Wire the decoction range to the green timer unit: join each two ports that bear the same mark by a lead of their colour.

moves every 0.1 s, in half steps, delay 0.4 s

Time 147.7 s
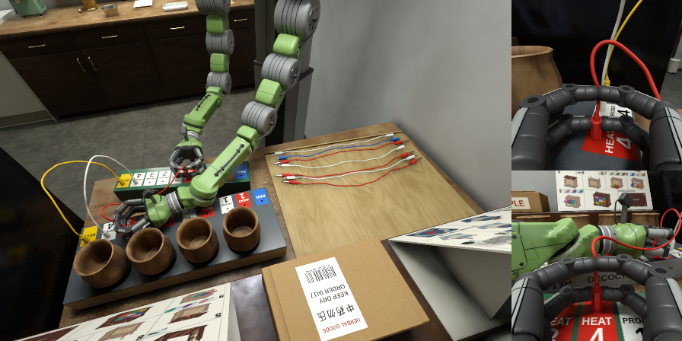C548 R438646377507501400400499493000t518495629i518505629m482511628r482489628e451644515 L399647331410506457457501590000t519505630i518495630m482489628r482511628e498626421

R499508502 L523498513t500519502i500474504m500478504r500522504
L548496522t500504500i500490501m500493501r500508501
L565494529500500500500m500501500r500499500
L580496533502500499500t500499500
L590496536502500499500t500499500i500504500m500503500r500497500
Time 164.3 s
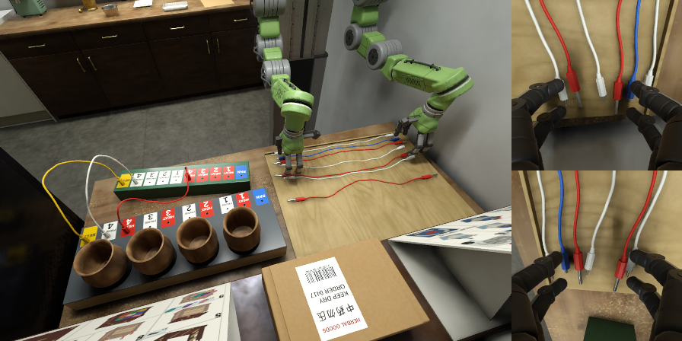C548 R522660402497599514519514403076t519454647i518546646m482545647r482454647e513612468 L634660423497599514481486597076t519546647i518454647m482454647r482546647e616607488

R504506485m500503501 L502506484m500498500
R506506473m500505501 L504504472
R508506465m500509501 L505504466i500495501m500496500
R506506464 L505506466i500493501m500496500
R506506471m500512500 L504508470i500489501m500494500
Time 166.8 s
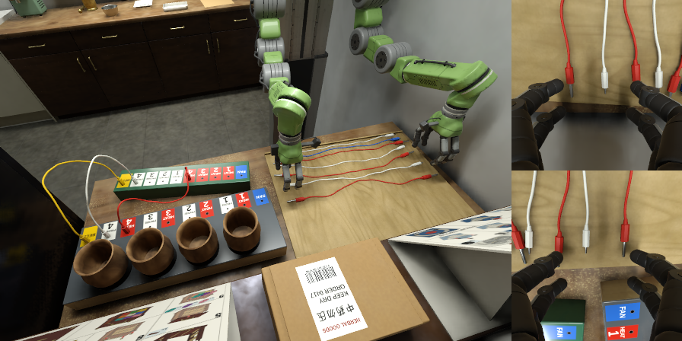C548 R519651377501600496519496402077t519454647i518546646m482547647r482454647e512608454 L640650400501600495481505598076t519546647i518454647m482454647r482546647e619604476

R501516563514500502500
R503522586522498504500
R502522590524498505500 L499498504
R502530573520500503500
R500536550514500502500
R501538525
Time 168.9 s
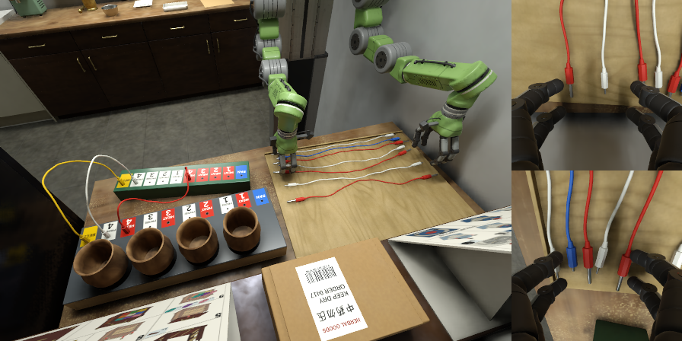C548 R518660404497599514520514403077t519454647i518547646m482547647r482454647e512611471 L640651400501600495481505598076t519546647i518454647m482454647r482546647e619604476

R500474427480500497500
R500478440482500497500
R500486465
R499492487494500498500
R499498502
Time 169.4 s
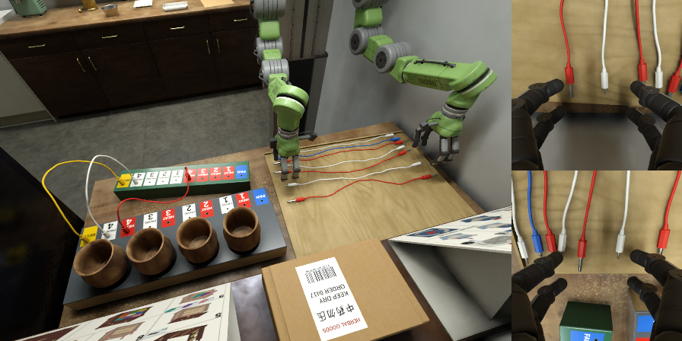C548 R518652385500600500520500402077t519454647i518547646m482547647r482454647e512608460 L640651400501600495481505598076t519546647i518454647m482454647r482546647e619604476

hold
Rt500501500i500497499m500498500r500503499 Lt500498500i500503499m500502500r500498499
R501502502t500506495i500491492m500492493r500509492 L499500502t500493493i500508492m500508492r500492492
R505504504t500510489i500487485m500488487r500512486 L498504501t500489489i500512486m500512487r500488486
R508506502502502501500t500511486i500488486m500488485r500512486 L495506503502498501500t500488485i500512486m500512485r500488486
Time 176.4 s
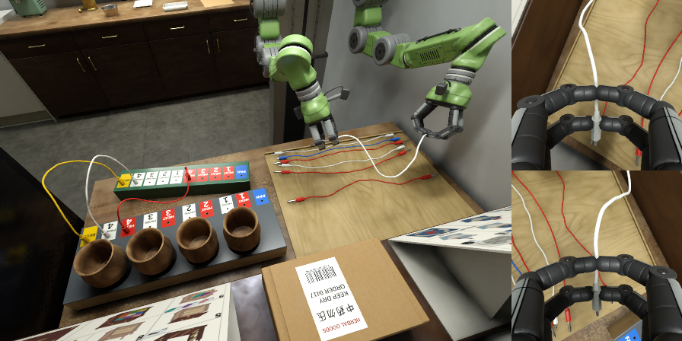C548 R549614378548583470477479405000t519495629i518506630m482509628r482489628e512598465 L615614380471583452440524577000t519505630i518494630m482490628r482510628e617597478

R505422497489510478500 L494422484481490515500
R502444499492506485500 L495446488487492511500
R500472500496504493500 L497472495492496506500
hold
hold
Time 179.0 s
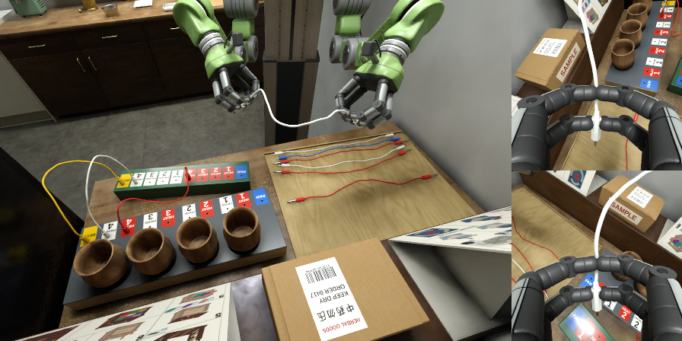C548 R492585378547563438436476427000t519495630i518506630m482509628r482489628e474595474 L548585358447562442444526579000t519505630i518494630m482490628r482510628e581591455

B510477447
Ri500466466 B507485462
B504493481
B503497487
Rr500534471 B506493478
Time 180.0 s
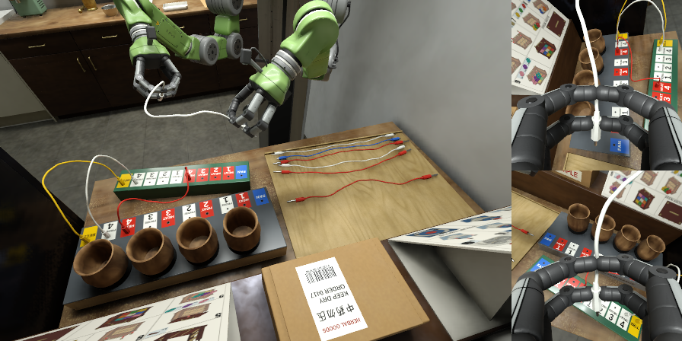C548 R433584392527563427418476448000t519495630i518506630m482509628r482489628e440595490 L481585356432561460469526592000t519505630i518494630m482490628r482510628e537591440

B510488466
B504495485
hold
hold
L501500498
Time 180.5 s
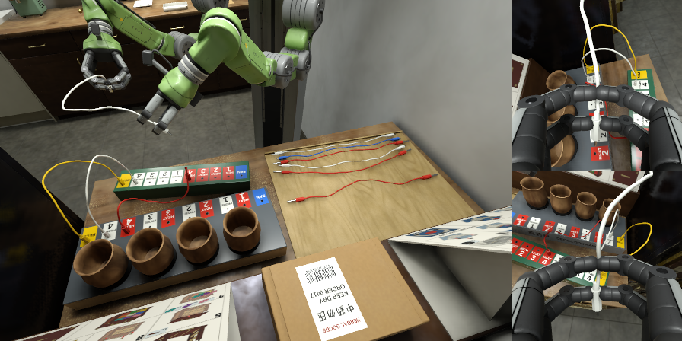C548 R388586409513563423409477466000t519495630i518506630m482509628r482489628e422595502 L428586365427563474489526596000t519505630i518494630m482490628r482510628e507591435

hold
hold
hold
hold
hold
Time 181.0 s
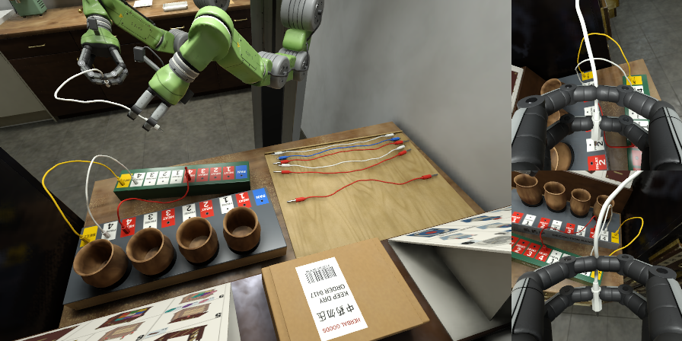C548 R390585410511563423409476467000t519495630i518506630m482509628r482489628e421595502 L429585365426562475490526596000t519505630i518494630m482490628r482510628e507591435

hold
hold
hold
hold
hold
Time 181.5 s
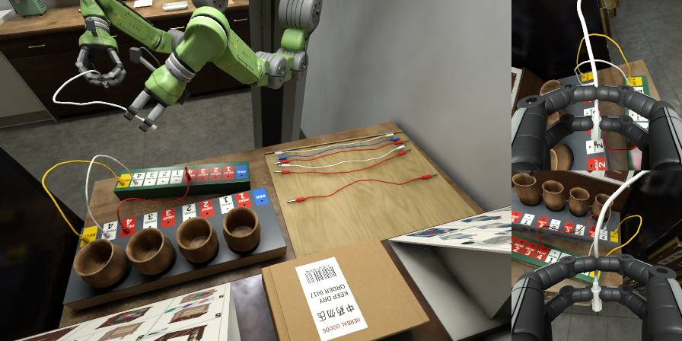C548 R389585410511563423408476467000t519495630i518506630m482509628r482489628e421595503 L428585366426562475490526596000t519505630i518494630m482490628r482510628e507591435

hold
hold
hold
hold
hold
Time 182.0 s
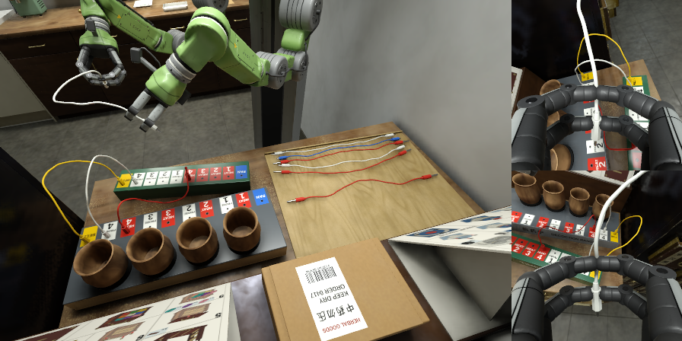C548 R388585410511563423408476467000t519495630i518506630m482509628r482489628e421595503 L428585365426562475490526596000t519505630i518494630m482490628r482510628e507591435

R507506496498502499500 L509506498499498502500
R518516486495504496500 L519516491500496506500
R532530474489506495500 L532528482501492511500
R543540464485510494500 L545540473502488515500
R552552454482514491500 L558554464501484519500
R558560448480516490500 L566562458500482523500
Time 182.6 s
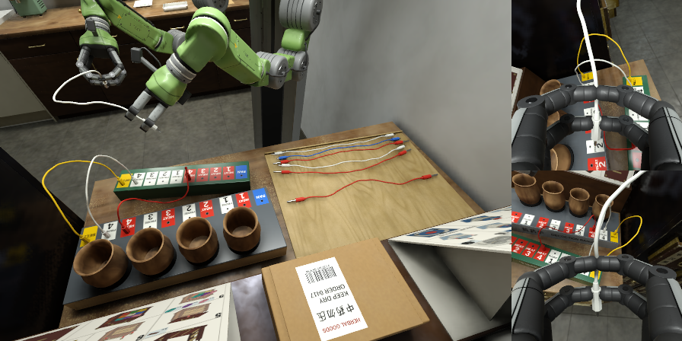C548 R389586409511562422408477468000t519495630i518506630m482509628r482489628e423597503 L429586365426562475489526596000t519505630i518494630m482490628r482510628e508593435

R556566449478516490500 L566568458501480525500
R548570455476518489500 L560570463501480525500
R536576467473518486500 L545576473501480527500
R525580478473520486500 L530578481501478527500
R513584491471520486500 L517582490502476530500
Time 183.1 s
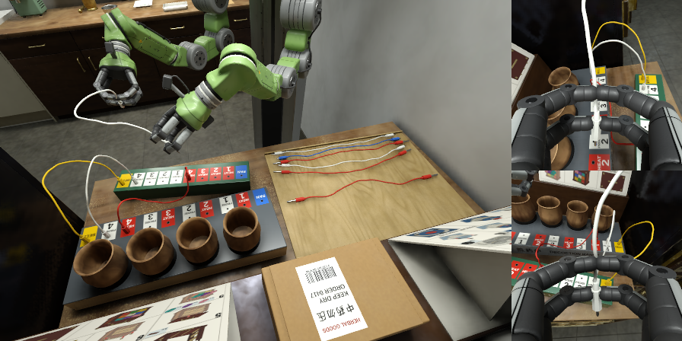C548 R401599398506550413404480482000t519495630i518506630m482509628r482489628e433613506 L442599356420550465473522594000t519505630i518494630m482490628r482510628e518608440

R504584501471520486500 L507584498501476532500
R495578503472520488500 L496580499500476529500
R494568500474518490500 L484568498499480525500
R494552492477512492500 L465552490498484520500
R494536484483508495500 L446538485498490516500
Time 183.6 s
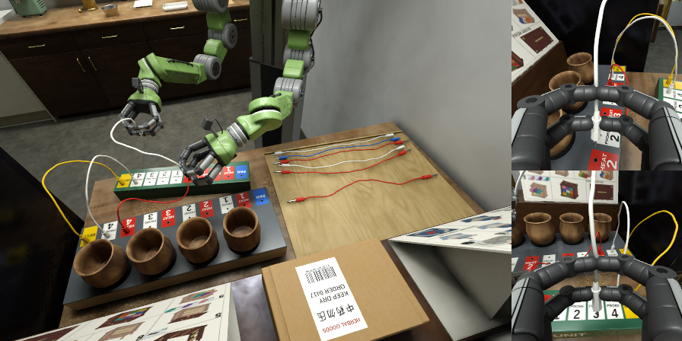C548 R408619390495529404400490502000t519495630i518506630m482509628r482489628e443628518 L451619349419530450451510587000t519505630i518494630m482490628r482510628e525623452

R493520473488504499500 L424520481497494512500
R494512469492502500500 L412510479496498507500
R493504467491502502500 L407502478494500507500i500534466
R495502467493500502500 L407500478495500505500
R496502472493500502500 L414500480495500505500
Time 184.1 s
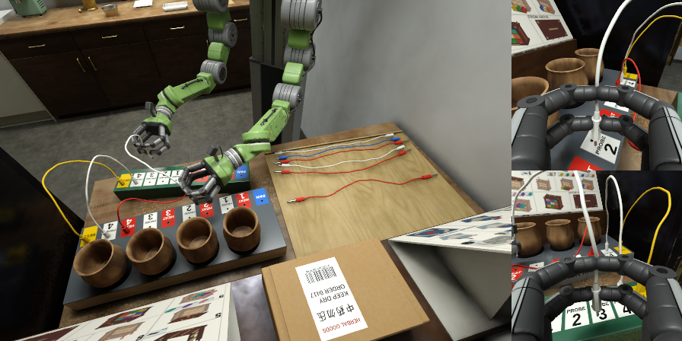C548 R407633388485511402401499515000t519495630i518506630m482509628r482489628e445635520 L443634346422514439438500579000t519505630i518494630m482490628r482510628e521630454

R496502476 L428498484
R499502483498500501500 L447498489497500503500
R501498490498500501500 L466496495
L484498500
hold
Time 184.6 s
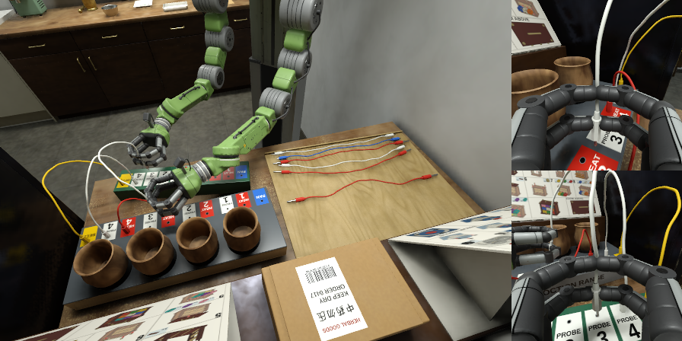C548 R405635379484504401401499515000t519495630i518506630m482509628r482489628e443636512 L420635339422508438438501578000t519505630i518494630m482490628r482510628e509627443

hold
hold
hold
hold
R499498502
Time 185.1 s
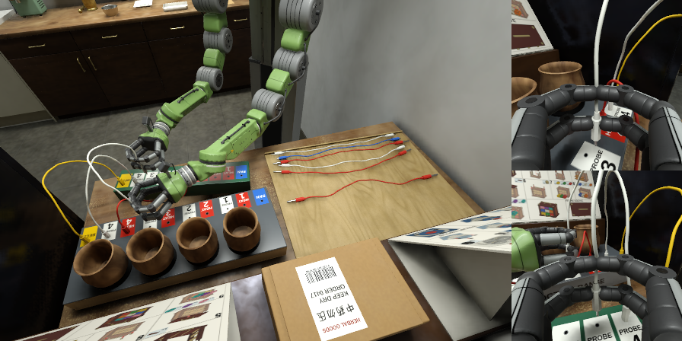C548 R405635377484503401401499516000t519495630i518506630m482509628r482489628e442636511 L413635338422506438438501578000t519505630i518494630m482490628r482510628e506626441

L499496504
hold
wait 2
R499510496 L504510493
R501522490 L505522483
R501526490 L505526481
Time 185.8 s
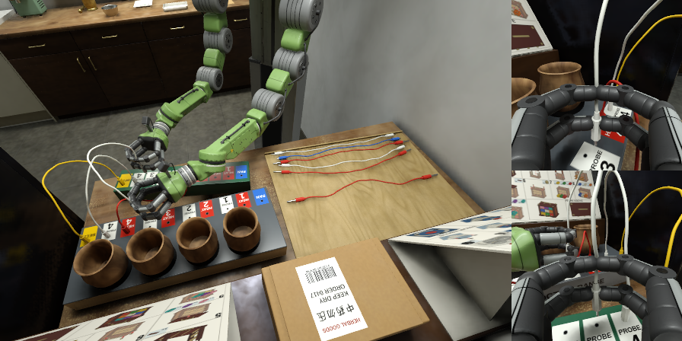C548 R404635377484503401401499516000t519495630i518506630m482509628r482489628e442636511 L413635338422506438438501578000t519505630i518494630m482490628r482510628e506626441

R500522494 L504522487
R501516498 L503516497
R501510502498500499500 L501508502
R501506502 L501506504
R501508504 L501506502
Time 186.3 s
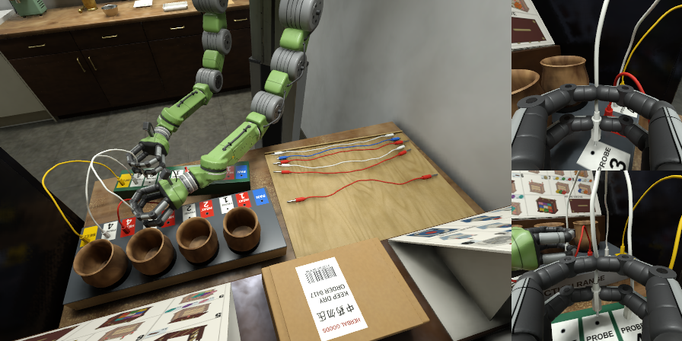C548 R404640374484503401401499515000t519495630i518506630m482509628r482489628e442638509 L414641334422506438438501578000t519505630i518494630m482490628r482510628e505627438

R499510502 L501512502
R499512502 L501512502
R501510502 L501510504501500498500
R501510504 L503510505503500497500
hold
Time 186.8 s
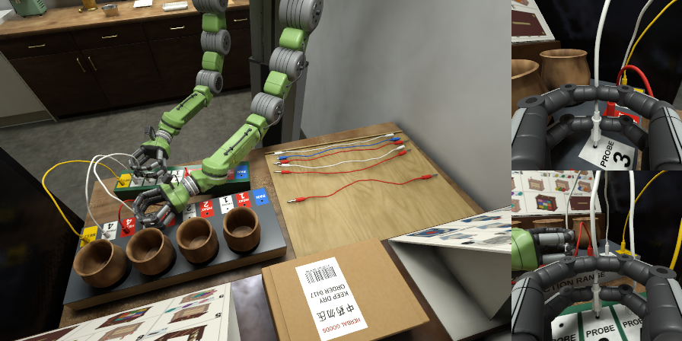C548 R404643375484502401401499515000t519495630i518506630m482509628r482489628e442639509 L414643334422506438438501578000t519505630i518494630m482490628r482510628e505628437

hold
hold
R501514502 L503518503501500498500
R501524502 L503528505501500496500
R501532502 L503536505503500497500
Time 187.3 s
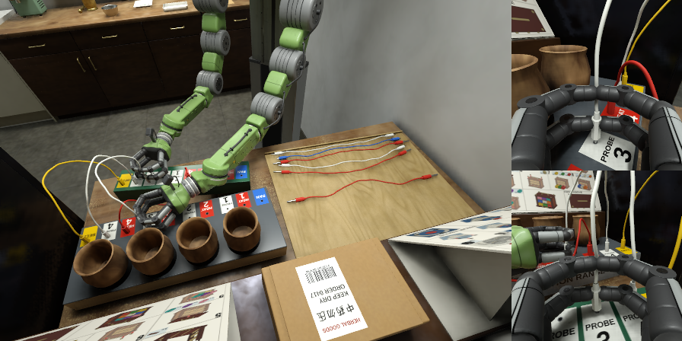C548 R404645375484502401401499516000t519495630i518506630m482509628r482489628e442640509 L414644334422507438438501578000t519505630i518494630m482490628r482510628e505628437

R500536500 L501540502
R500530500500498500500 L501540502500502500500
L501538502499502504500
R500530500502500499500 L501538502
hold
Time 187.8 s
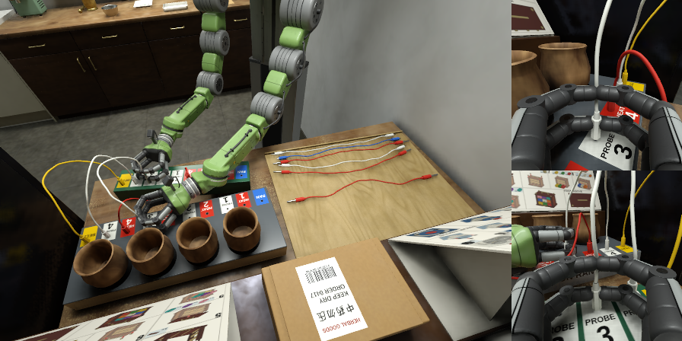C548 R404647375484501401401499516000t519495630i518506630m482509628r482489628e441641508 L414646334422507438438501578000t519505630i518494630m482490628r482510628e504627436

hold
hold
hold
hold
hold
L499540502506500493500
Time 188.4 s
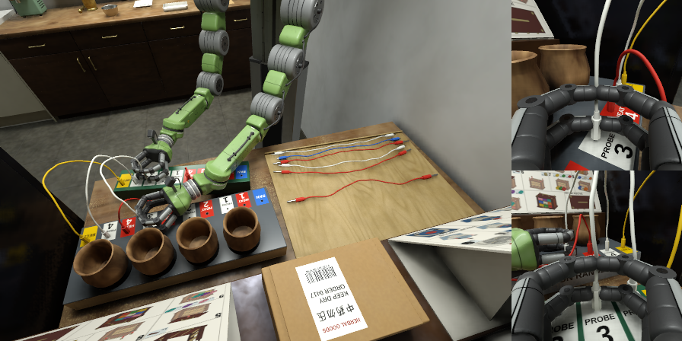C548 R404647375485499401401499515000t519495630i518506630m482509628r482489628e441642508 L414646335421504438438501579000t519505630i518494630m482490628r482510628e504628435

L500544500509500490500
L502544501
Lm500532473
L503544503
L503544505
hold
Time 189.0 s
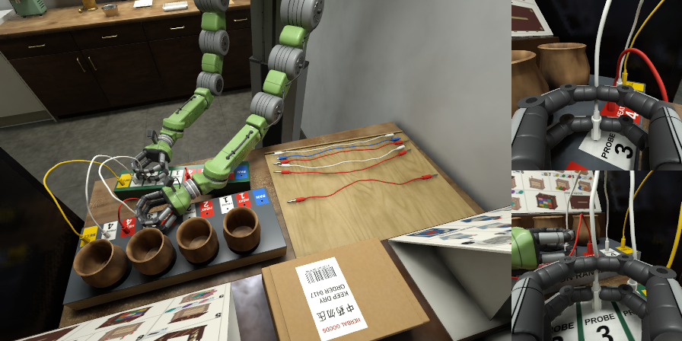C548 R404647375485499401401499515000t519495630i518506630m482509628r482489628e441642508 L414646334422508438438502579000t519505630i518494630m482490628r482510628e504627435

L499534504
L497534503t499477479
L498534501502500501500
L499534502499500502500
L501532502497500503500
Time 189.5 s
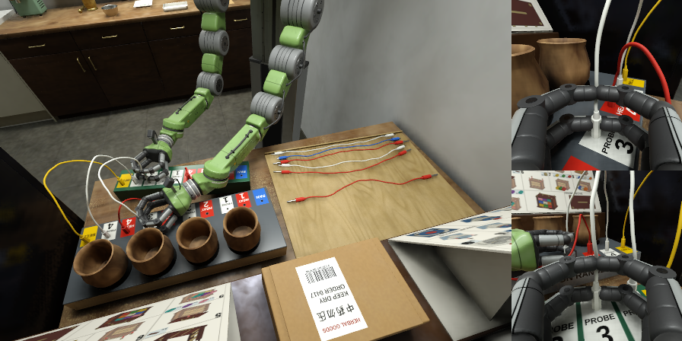C548 R404647375485499401401499515000t519495630i518506630m482509628r482489628e441642508 L414648334422509438438501579000t519505630i518494630m482490628r482510628e504627435

L501532502499500504500
hold
hold
hold
hold
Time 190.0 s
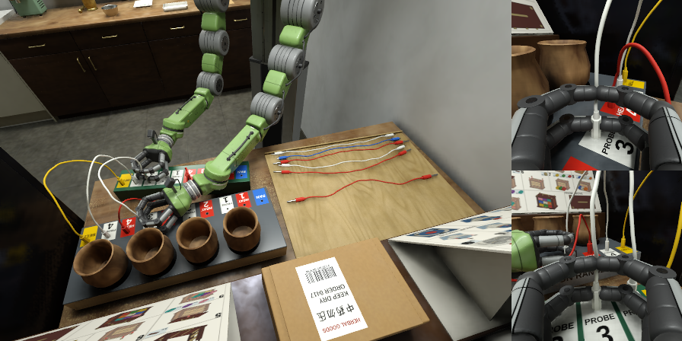C548 R404647375485499401401499515000t519495630i518506630m482509628r482489628e441642508 L414647335422505438438502579000t518505630i518494630m482490627r482510627e504628435

R501514498 L499516502
R501500498 L501500502
R501496498 L499496502
R502494501 L499494502
L501494504
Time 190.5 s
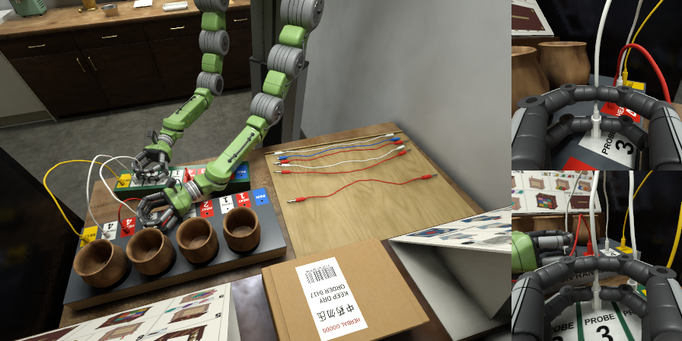C548 R404647375485500401401499515000t519495630i518506630m482509628r482489628e441641508 L414647335422505438438501579000t518505630i518494630m482490628r482510627e504628435

R502494501498500501500
hold
hold
hold
hold
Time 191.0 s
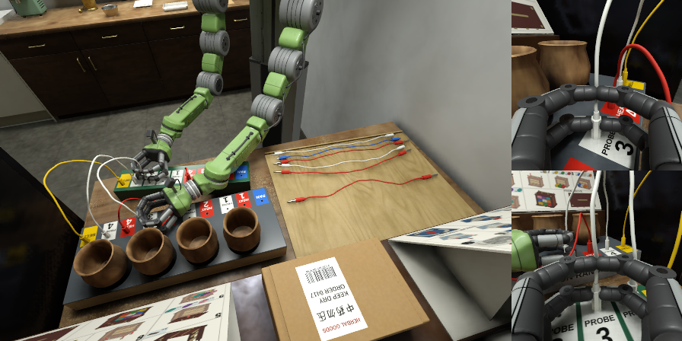C548 R404646375485501401401500515000t519495630i518506630m482509628r482489628e442641509 L414647334422506438438501579000t518505630i518494630m482490628r482510627e505629437

R501496502 Li500534467m500532474r500468474
R501498502 Lt500486492i500525485m500523490r500477490
R502502501 L503496503t500514512i500493510m500494513r500506513
R502506501 L509496507t500535516i500464516m500472517r500528517
L519496514t500541512i500457512m500462515r500538515
R500508500 L537502525t500529505i500463506m500468507r500532507
L563500534502500499500t500511500i500485500m500486501r500515501
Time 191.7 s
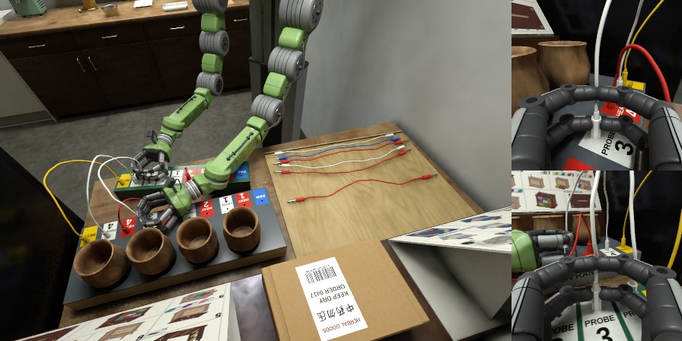C548 R404646375485501401401499515000t519495630i518506630m482509628r482489628e442641509 L415647335422506438438501579000t519506632i518494633m482490630r482510630e506630438

L580496539503500497500t500516499i500498499r500503499
L591492538505500495500t500509500i500502500r500499500
L594486535506500493500t500499500m500501500r500499500
L596476529507500491500t500490500i500506500m500506500r500494500
L593468524507500490500t500473498i500532495m500532495r500468495
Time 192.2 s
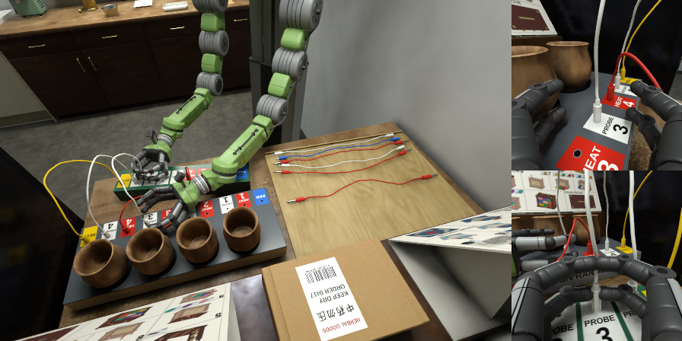C548 R404646375485500401401499515000t519495630i518506630m482509628r482489628e441642509 L424646340422507438438501579079t519547647i518452647m482453647r482547647e514635447

L576470519507500491500t500497500i500499500m500499500r500501500
L554478513505500495500t500503500
L529488506t500509500
hold
hold
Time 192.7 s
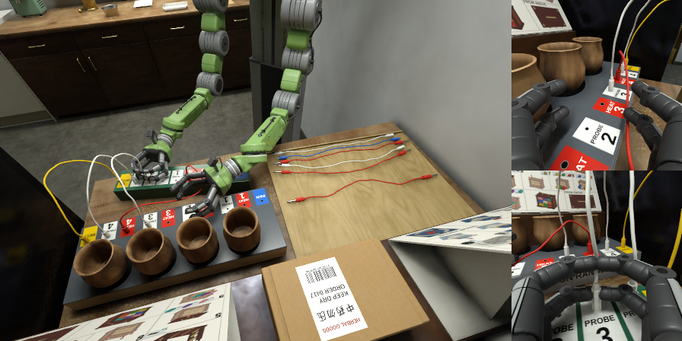C548 R404646375485500401401499515000t519495630i518506630m482509628r482489628e441641509 L449641348423516439438501578051t519537646i518470645m482470645r482530645e526637459

L498500501501500498500
hold
hold
L500502500
hold
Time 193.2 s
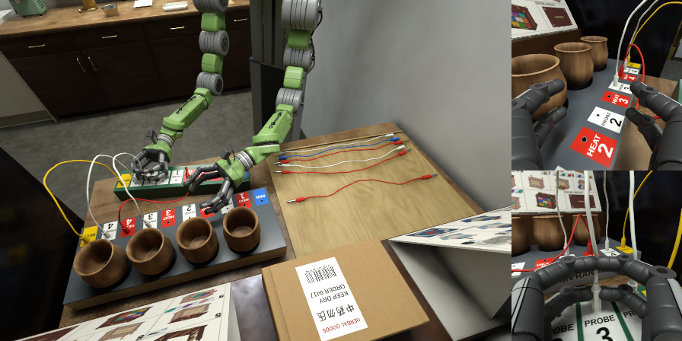C548 R404646375485500401401499515000t519495630i518506630m482509628r482489628e441641509 L454639350423518439438500578075t519546646i518454647m482454647r482545647e527637460

R501506502t500520484i500468473m500470478r500531478 L500494500500502500500
Rt500502504i500488499m500489502r500512502 L500482500499504496500
R501504502t500474515i500522513m500518514r500480516 L498466499498508491500e497494482
R502500501t499462514i500540514m500532515r500469515 L498452501499512487500e495490474
R503494505t499462509i500547511m500541512r500461511 L498444499498512485500
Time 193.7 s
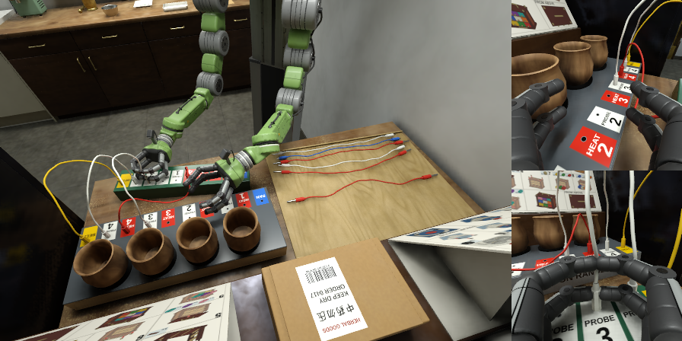C548 R404646375485500401401499515000t519495630i518506630m482509628r482489628e441641509 L454639350423519439438500578075t519546646i518454647m482454647r482546647e527637460

R505488526t500482502i500526504m500531506r500478504 L499438502499514483500
R503482547502500501500t500496500i500511500m500529503r500492501 L499434504499516481500
R502474567504500499500m500526500 L495428505499516481500
R507464579509498498500t500499500i500500499m500520499r500501500 L492424506498516479500
R512456582513498497500t500499500i500498499m500500499 L493422509498518479500
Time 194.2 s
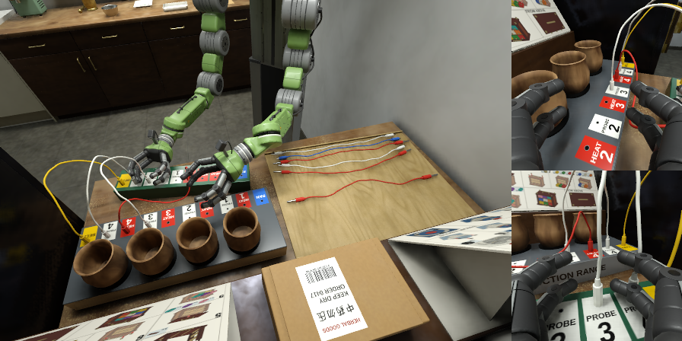C548 R406647376485501401401499515072t518456647i518543647m482530645r482456647e443642512 L454629350420526445445507583075t519546646i518454647m482454647r482546647e526633454

R515440566518494501500i500498500m500490500 L489428511497516481500
R514424539523488507500m500489500 L479440517499514483500
R508410515526484510500m500493500 L467448522499514483500
R504402501528482512500i500499500 L460452524498514485500
R500396500527480514500 L459454526500512485500
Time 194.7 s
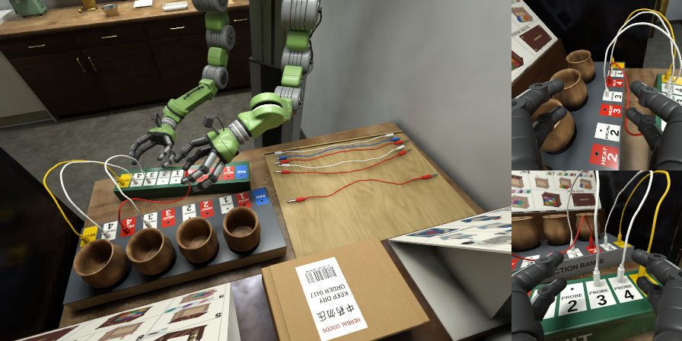C548 R407639394486510401401499514077t519454647i518547646m482555646r482453647e448638527 L452610351419540457461517590075t519546646i518454647m482454647r482546647e522622441

R499396502527480514500 L461456528500512485500
R491402510527480514500 L463456529497512487500
R478410521527480514500 L465460528499510489500
R460420530525482513500 L466466526499508489500
R446430537524484511500 L468470524499508489500
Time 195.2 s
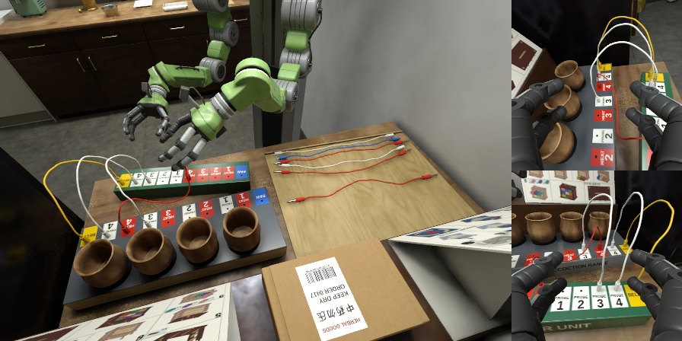C548 R409616396498531405401488498076t519454647i518546646m482546646r482453647e442627517 L443598357421551466474522594075t519546646i518454647m482454647r482546647e515611435

R436438542522484510500e437432459 L471474523498508491500
R434440544522484510500 L471474521500508492500
R441446540518488509500 L476478518500506494500
R458460530514492508500 L484482514499504496500
R478476519509494505500 L493488510
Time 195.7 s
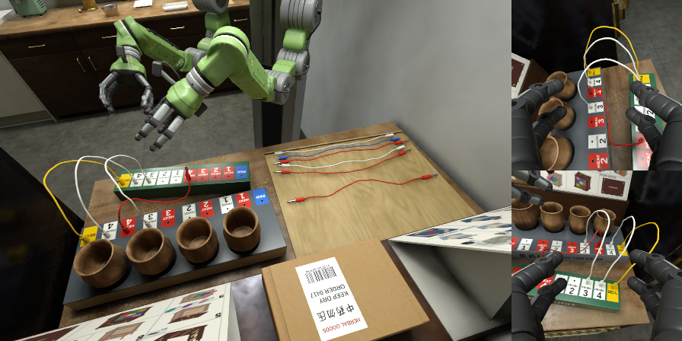C548 R400595403508552415405479478076t519454647i518546646m482546646r482453647e428609504 L434589363424559472485526595075t519546646i518454647m482454647r482546647e508602432

R493488509 L498494506
hold
hold
hold
R501500502 L501498502
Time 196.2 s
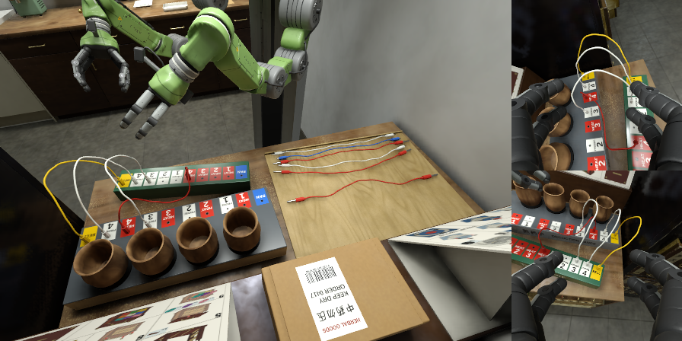C548 R388585410512563423409477467076t519454647i518546646m482546646r482453647e419597501 L429585366426562475489527596075t519546646i518454647m482454647r482546647e505598432

hold
R501500502
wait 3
B499501505
B494505518
B488511536
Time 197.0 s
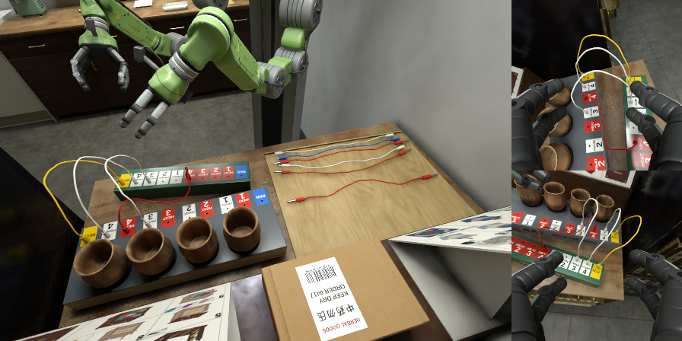C548 R388585410512563423409477467076t519454647i518546646m482546646r482453647e420598501 L429585366425562475489527596075t519546646i518454647m482454647r482546647e505598432

L510496501500500500500 B482516552
B479518561
B479518562
B482516555
R493502504 B486512541
L487502503 B492507522
